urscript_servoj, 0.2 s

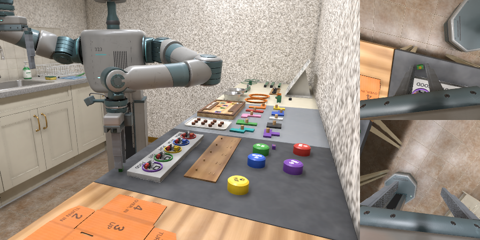R joints 128 56 -99 124 -60 97 -112, 441 -280 315, 0 0 -100, 0 -100 0, 128. L joints 81 29 -87 92 -98 89 151, 644 133 31, 0 0 -100, -100 2 0, 32. Torso joints 695. Base. Camera 1416 322 387, -96 0 -27, 0 100 0
servoj([2.2274, 0.9771, -1.7315, 2.1580, -1.0549, 1.6902, -1.9585]) # right
rq_move(0) # right
servoj([1.4124, 0.5039, -1.5101, 1.6026, -1.7123, 1.5565, 2.6430]) # left
rq_move(192) # left
set_torso([0.695])
set_base([0.000, 0.000, 0.0000])

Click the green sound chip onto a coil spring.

servoj([2.2267, 0.9775, -1.7319, 2.1593, -1.0559, 1.6893, -1.9580]) # right
servoj([1.3958, 0.5024, -1.5150, 1.5957, -1.7266, 1.5441, 2.6474]) # left
set_base([0.000, 0.000, 0.0004])
